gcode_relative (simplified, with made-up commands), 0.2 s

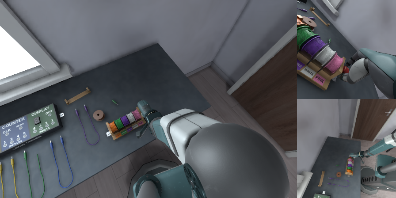R 23 503 53, 5 22 -97, -13 97 21, 11, tips 16 28 124, 15 64 124, 7 45 63. Base. Head 72 63. Camera -41 232 735, 14 43 -89, 95 -32 0

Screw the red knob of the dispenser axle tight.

G91 G1 X0.5 Y1.5 Z-0.4 A-17.3 B-1.5 C1.5 S0.0
